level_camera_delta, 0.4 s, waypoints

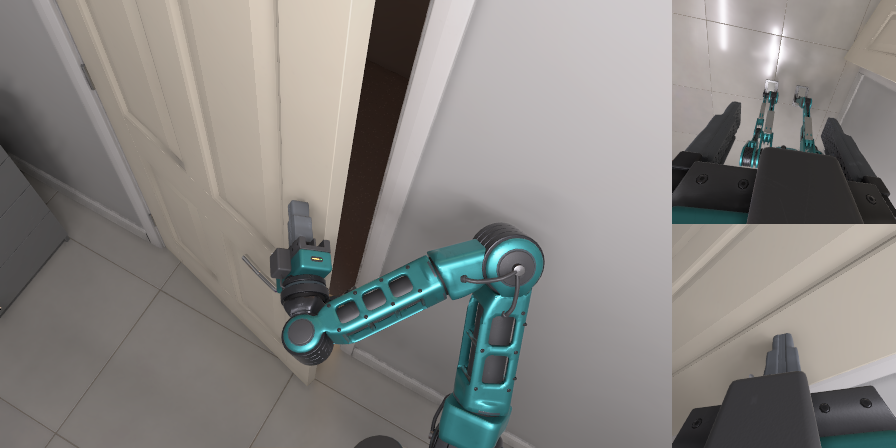R -2 873 442, -9 7 99, 38 -92 10, 0. L -203 1067 7, 0 100 0, 48 0 88, 94. Camera 2166, 6 90 43, 100 -6 0

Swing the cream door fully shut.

R544499552499520501500 L500500500
